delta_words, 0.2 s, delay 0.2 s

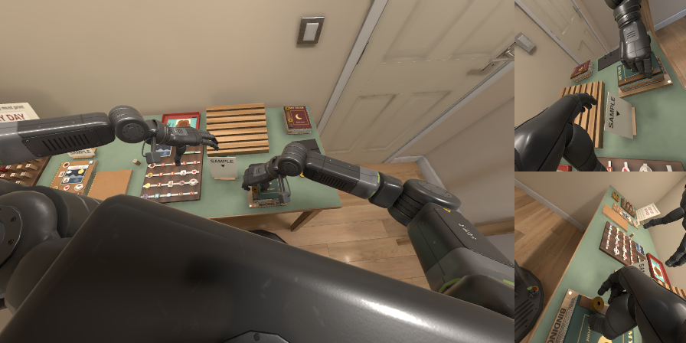R -5 589 240, 2 100 0, -100 2 9, 22, tips 14 22 124, 15 73 125, 6 43 71, -9 40 62, -22 40 57. L -206 504 330, 1 100 0, -87 1 -49, 96, tips 15 23 116, 22 -117 117, 4 -117 119, -13 -118 115, -28 -113 96. Base. Head 17 62. Camera 668, 0 88 47, 100 0 0

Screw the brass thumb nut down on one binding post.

R left 1 away 1 ccw 50 close 1t500500500i500499500m500500502r500500503l501499502 L right 0t500500500i500500500m500499499r500500500l500499499 B500500500
